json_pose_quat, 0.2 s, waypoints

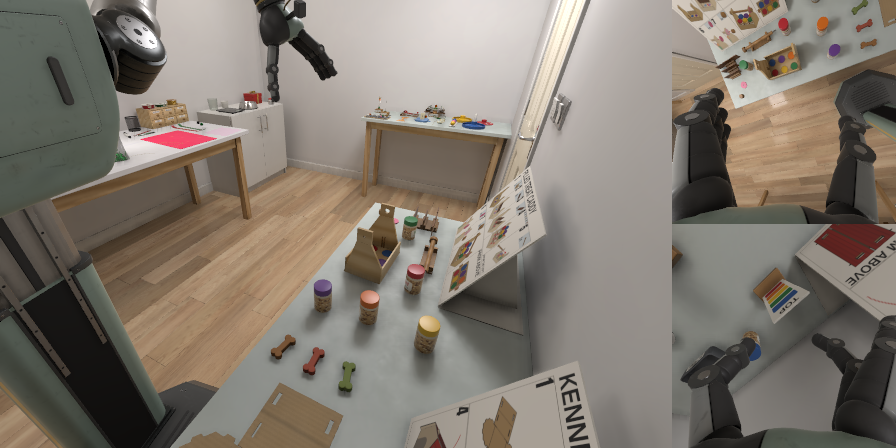R 628 -493 182, 23 14 -96, 66 71 26, 66, tips 0 -43 145, 23 101 131, 0 41 146, -23 101 131. L 344 428 491, 38 6 -92, -54 -80 -27, 126, tips 0 76 145, 23 -74 147, 0 -74 147, -23 -74 147. Base. Camera 628 -268 566, -23 83 -51, 96 28 2
{"right": {"position": [0.628, -0.493, 0.182], "rotation": [0.083, 0.368, 0.920, 0.108], "gripper": 0.066, "thumb": [0.000, -0.043, 0.145], "index": [0.023, 0.101, 0.131], "middle": [0.000, 0.041, 0.146], "ring": [-0.023, 0.101, 0.131]}, "left": {"position": [0.344, 0.428, 0.491], "rotation": [0.087, -0.932, 0.304, -0.175], "gripper": 0.126, "thumb": [0.000, 0.076, 0.145], "index": [0.023, -0.074, 0.147], "middle": [0.000, -0.074, 0.147], "ring": [-0.023, -0.074, 0.147]}, "base": [0.000, 0.000, 0.000]}

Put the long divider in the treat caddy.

{"right": {"position": [0.634, -0.538, 0.156], "rotation": [0.126, 0.321, 0.938, 0.043], "thumb": [0.000, -0.044, 0.144], "index": [0.023, 0.103, 0.129], "middle": [0.000, 0.041, 0.147], "ring": [-0.023, 0.103, 0.129]}, "left": {"position": [0.344, 0.427, 0.490], "rotation": [0.086, -0.932, 0.304, -0.175]}}
